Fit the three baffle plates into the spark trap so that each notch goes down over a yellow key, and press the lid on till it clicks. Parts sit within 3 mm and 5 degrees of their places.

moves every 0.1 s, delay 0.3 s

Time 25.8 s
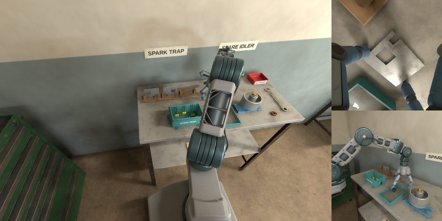C548 R575657422500600499598500520086t500449657i624500638m500553658r372500634e553569358

Rt500501500m500499500
Rt500507499i499500501m500492498r505500505
Ri497500503r506500506
Ri496500503
Rt500506499i496500503m500492499r507500506
Rt500506499i496500503m500492499r507500507
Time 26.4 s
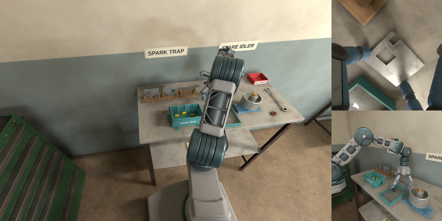C548 R575657422500600499598500520080t500451657i624500638m500549658r372500634e553569358

Rt500507499i493500505m500491499
Rm500491499
Rt500506499i494500504m500489498
Rt500507499i495500503m500488498r507500507
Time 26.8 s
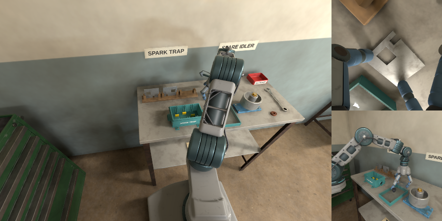C548 R575657421501600499598500520067t500457656i619500642m500543656r374500636e552569358

Rt500508499i496500503m500487497
Rt500509498i497500503m500486496
Ri497500503m500484496r507500507
Rt500510497i494500504m500483495
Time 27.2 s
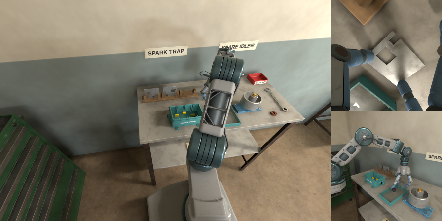C548 R575657421501600499598500520066t500458656i613500647m500542656r375500637e552569358

Rt500511497m500482495
Rt500512497m500480494
R500503500t500513497i495500502m500479494r507500507
R500502500i495500503
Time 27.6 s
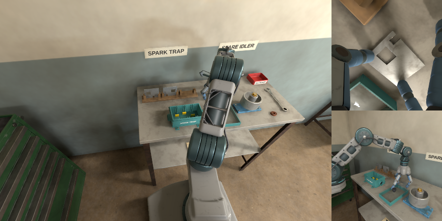C548 R575657421501600498598500520066t500458656i607500651m500543657r376500638e552569358

R500498501i494500503
R500495501
R500491501i497500501m500479493r508500506
R500487501i498500501r508500506
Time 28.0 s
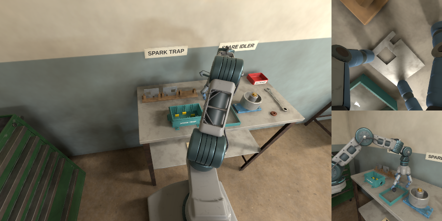C548 R575657421501600498598500520066t500458657i602500653m500543657r376500638e552569358

R500484500r507500505
R500483500r507500505
R500482500r507500505
R500482500r507500505
